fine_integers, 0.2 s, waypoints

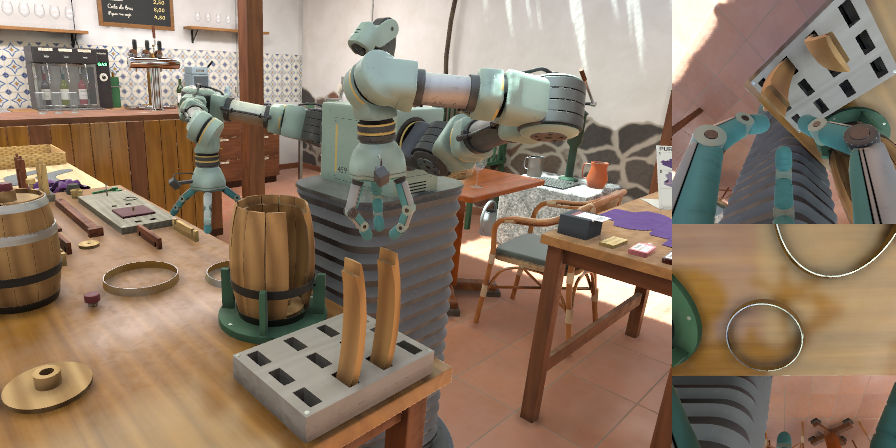R 391 -230 150, -1 0 -100, -50 -87 0, 142, tips 0 -108 127, 96 55 129, -95 55 129. L 381 366 289, -11 2 -99, 97 -19 -11, 33, tips 0 24 146, 21 -13 147, -21 -12 146. Base. Camera 966 925 545, -63 -72 -30, -76 65 3
39106,-22996,14978,30335,-8140,-94,14210,0,-10831,12735,9560,5454,12869,-9463,5483,12919,38095,36646,28894,-23617,-19393,1137,3291,0,2422,14640,2134,-1263,14655,-2093,-1244,14646,0,0,0

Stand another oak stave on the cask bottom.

39090,-22958,14997,30329,-8137,-89,14210,0,-10911,12663,9575,5472,12851,-9610,5488,12778,37548,39216,28141,-21654,-21582,1179,3341,0,2420,14645,2157,-1267,14658,-2122,-1248,14653,-2,-1,0
